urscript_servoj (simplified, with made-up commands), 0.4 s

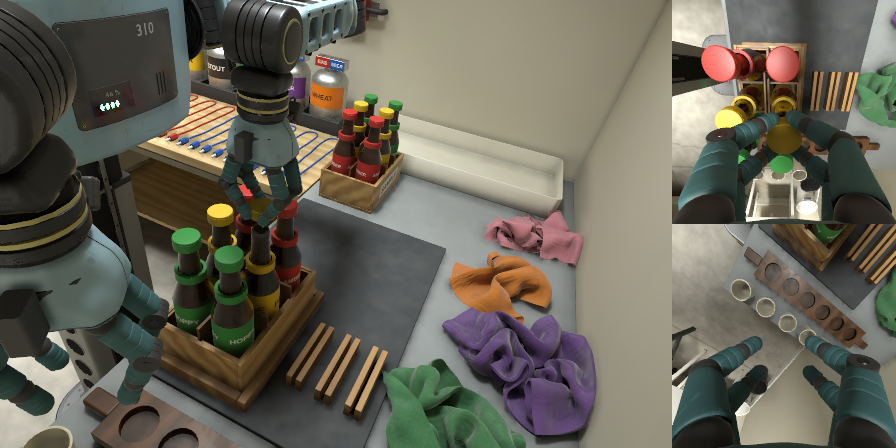R joints 96 74 -79 108 97 -105 -1, 430 -351 311, 0 0 -100, 81 59 0, 43, tips 18 -30 131, 19 29 131, -19 29 131, -19 -29 131. L joints 103 8 -91 93 -77 91 86, 392 -57 282, 0 0 -100, 100 1 0, 5, tips 21 9 129, 19 -12 130, -19 -12 129, -19 13 130. Torso joints 743. Base. Camera 651 -456 608, -28 76 -59, 90 42 11
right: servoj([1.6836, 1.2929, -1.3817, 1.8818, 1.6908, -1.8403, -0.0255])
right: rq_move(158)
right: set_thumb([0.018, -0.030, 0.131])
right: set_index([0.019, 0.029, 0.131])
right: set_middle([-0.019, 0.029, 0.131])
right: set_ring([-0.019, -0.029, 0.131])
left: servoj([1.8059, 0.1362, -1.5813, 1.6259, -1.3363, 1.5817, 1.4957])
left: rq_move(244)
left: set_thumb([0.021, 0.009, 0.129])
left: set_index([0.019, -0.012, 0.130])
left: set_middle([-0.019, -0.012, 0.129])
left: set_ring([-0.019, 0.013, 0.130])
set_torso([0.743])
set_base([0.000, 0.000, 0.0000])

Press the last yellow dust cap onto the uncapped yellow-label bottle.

right: servoj([1.6833, 1.2941, -1.3816, 1.8816, 1.6914, -1.8396, -0.0270])
right: set_ring([-0.019, -0.030, 0.131])
left: servoj([1.8001, 0.1281, -1.5848, 1.6251, -1.3444, 1.5690, 1.5026])
left: rq_move(255)
left: set_thumb([0.018, 0.001, 0.125])
left: set_index([0.019, 0.004, 0.123])
left: set_middle([-0.019, 0.002, 0.123])
left: set_ring([-0.019, -0.003, 0.123])
set_base([0.000, 0.000, -0.0001])
